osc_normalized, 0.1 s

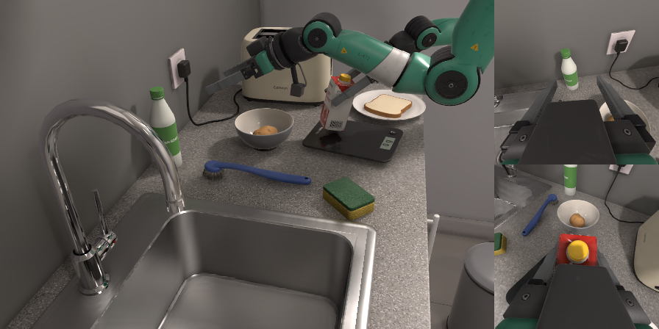R 320 -30 121, 76 33 -56, 40 -92 0, 54. L 535 159 222, 88 -7 -47, -8 -100 0, 80. Base. Camera 193 984 577, 28 -79 -54, -95 -30 -6

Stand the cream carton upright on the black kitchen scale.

[-0.035, 0.021, -0.005, 0.000, 0.000, 0.000, -0.32, 0.000, 0.000, 0.000, 0.000, 0.000, 0.000, -1.00, 0.000, 0.000, 0.000]
